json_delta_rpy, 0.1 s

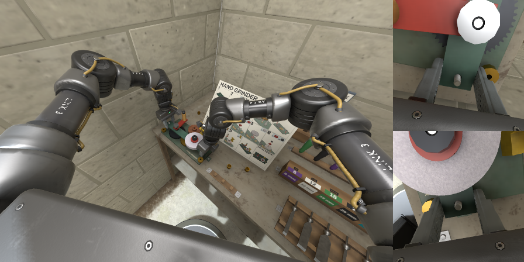R 483 50 50, 10 15 -98, 86 -51 1, 40. L 627 289 48, 1 -1 -100, -86 52 -1, 40. Base. Camera 127 17 618, 64 14 -76, 21 -98 0

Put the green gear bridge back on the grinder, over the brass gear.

{"right": {"position": {"x": 0.8, "y": 0.6, "z": 2.1}, "grip": 0.27}, "left": {"position": {"x": 0.4, "y": 0.2, "z": 4.3}, "rotation": {"roll": -0.5, "pitch": 0.2, "yaw": -1.0}, "grip": 0.00}}
